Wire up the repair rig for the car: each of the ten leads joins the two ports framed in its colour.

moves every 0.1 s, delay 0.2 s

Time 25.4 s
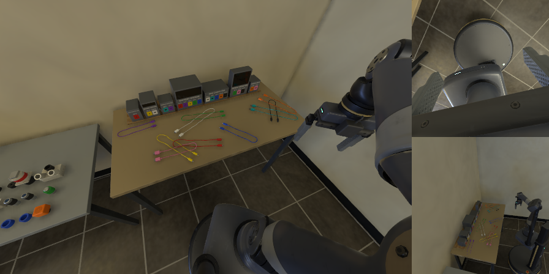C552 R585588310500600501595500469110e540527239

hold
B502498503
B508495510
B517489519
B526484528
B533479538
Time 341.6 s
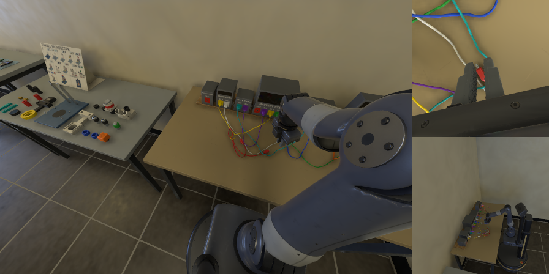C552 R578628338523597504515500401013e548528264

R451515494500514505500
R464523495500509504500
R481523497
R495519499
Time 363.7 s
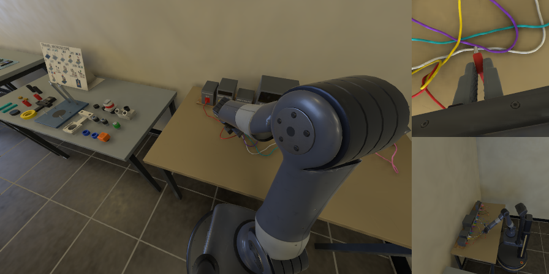C552 R545630359543586527554499416011e537532277

R540495534500474500500
R540500535500474500500
R538505536500474500500
R534508536501475500500
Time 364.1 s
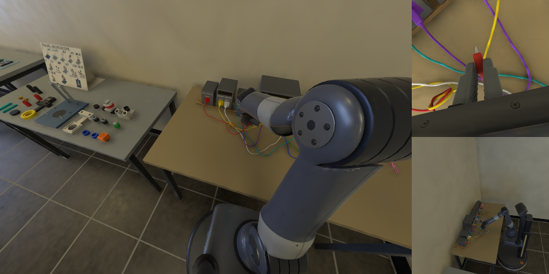C552 R563628376527587541584500445011e545532279

R526513534500480500500
R517516530500487500500
R509513523500493500500
R506508516
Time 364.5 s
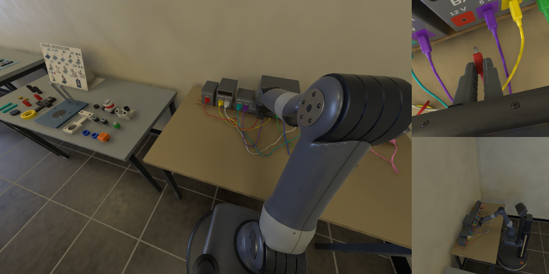C552 R572633388516587546594500467011e552538291

R502503507
hold
R500499499
hold
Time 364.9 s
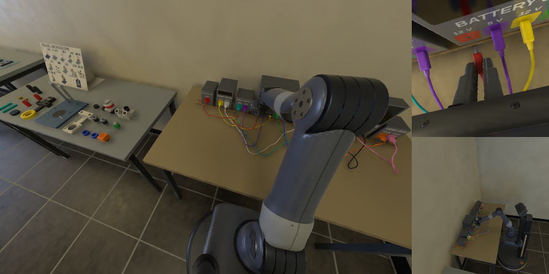C552 R574635393515587547595500469011e553540295

R500499500
R499500504501501500500
R499501508
R500501508
R501499505
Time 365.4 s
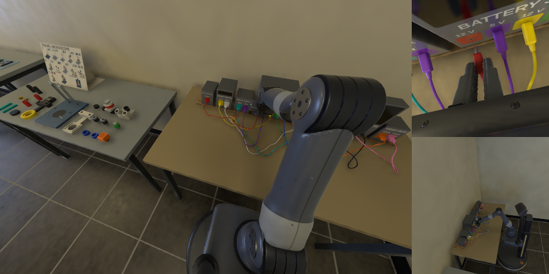C552 R573636395516587547595500469011e553541296

R501499504
R502499505
R503499507
R504499510501500499500
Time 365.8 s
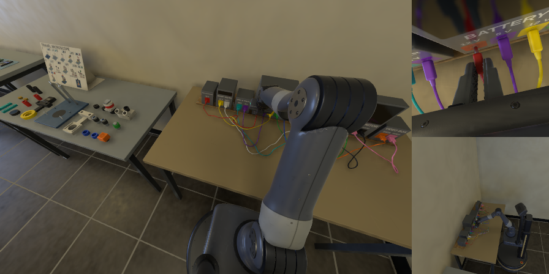C552 R574636397515587546595500469011e553542298

R505499513
R505500512503500499500
hold
hold
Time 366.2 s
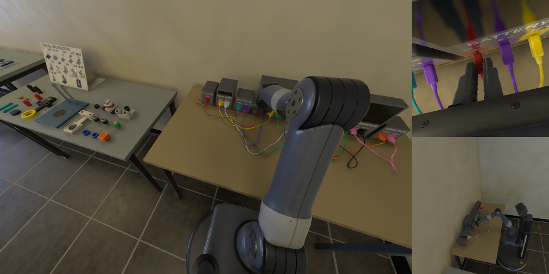C552 R574636400516587546595499469011e554544301

R503500505
R502500502502500500500
R501500500501500500500
R501500498
hold
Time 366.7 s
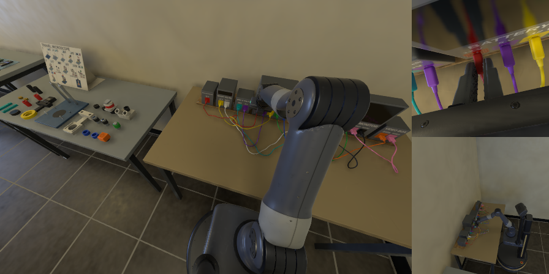C552 R574636399516587546595500469011e554543300

hold
R501499499500500500510
R501499499500500500509
R500499499
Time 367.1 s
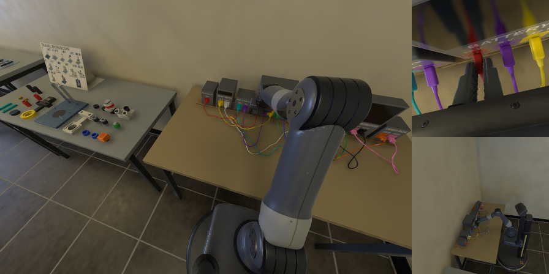C552 R574636399516587547595500469016e554543299

hold
R500498498
R499493495
R498487491
